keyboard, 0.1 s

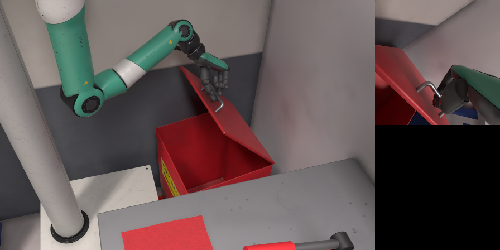R 100 931 1013, 8 85 -52, 92 14 37, 0, tips 22 49 152, 25 63 153, 9 54 80. Camera 1765, 0 73 68, 100 0 0

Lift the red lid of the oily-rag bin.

> d19 r11 w8 i1 j3
